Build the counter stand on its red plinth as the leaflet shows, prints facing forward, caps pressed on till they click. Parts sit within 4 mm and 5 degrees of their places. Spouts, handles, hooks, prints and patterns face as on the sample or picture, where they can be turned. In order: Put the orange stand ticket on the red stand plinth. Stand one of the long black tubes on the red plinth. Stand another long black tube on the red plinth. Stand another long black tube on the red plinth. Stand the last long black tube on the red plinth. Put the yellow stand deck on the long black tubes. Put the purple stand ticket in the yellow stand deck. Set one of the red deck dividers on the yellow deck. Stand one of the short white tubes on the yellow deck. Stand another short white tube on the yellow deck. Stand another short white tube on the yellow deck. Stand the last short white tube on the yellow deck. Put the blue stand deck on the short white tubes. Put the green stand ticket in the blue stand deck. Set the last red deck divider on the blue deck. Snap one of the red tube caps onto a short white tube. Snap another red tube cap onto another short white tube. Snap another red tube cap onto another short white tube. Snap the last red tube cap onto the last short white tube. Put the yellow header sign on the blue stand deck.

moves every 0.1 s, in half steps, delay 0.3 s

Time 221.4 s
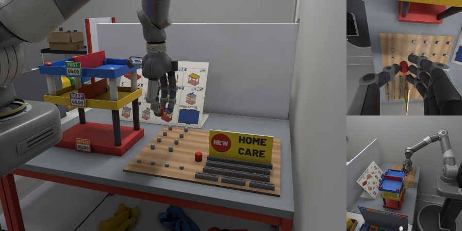C519 R484569488503600508533492594022t500476676i530518678m500521678r470517678e486463391

R449414521t500504499e470464509
R447414520e470466509
R442420521t500502500i500501500m500496499r500501500e468468513
R435426523e468470519
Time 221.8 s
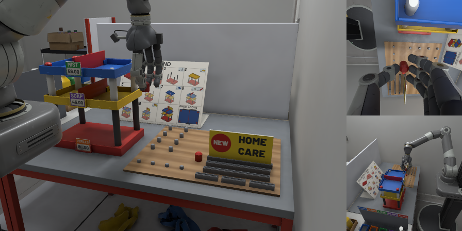C519 R471547493502600508533492594022t500477676i530517678m500521679r470517678e477452392

R426438526t500501500m500497499e472474528
R418456530i500501500r500501500e475478536
R430482527e484488537
R456514517e497500528
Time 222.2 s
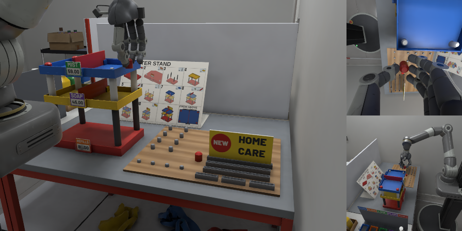C519 R457530498502600508533492594022t500476676i530518678m500521679r470518678e470445396

R481524506e505506516
R496514501
hold
hold
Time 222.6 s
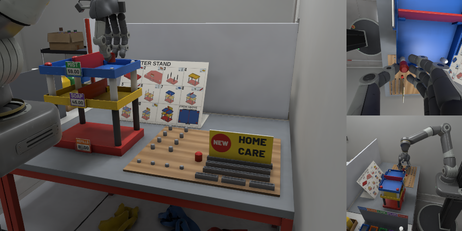C519 R446530502502600507533492594022t500476676i530519678m500521679r470518678e468444403

hold
Rm500498499
hold
hold
R501512498501500498500
